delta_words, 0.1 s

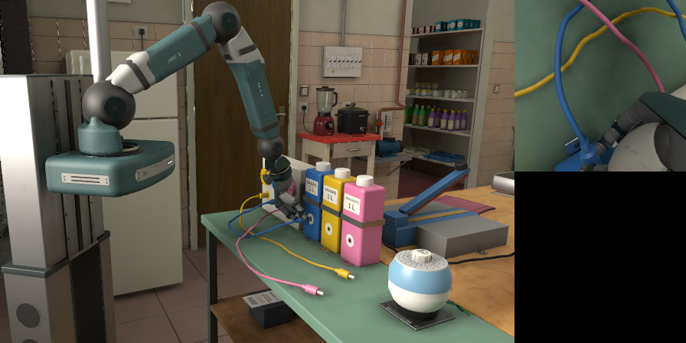R 137 420 1245, 71 66 -25, -36 64 67, 3, tips 17 35 124, 16 62 125, 7 45 63. Base. Camera 488, 0 22 98, 100 -1 0

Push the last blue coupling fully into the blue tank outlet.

R right 2 away 1 tipaway 0 close 3t501524491i505475489m500500500 B500500500
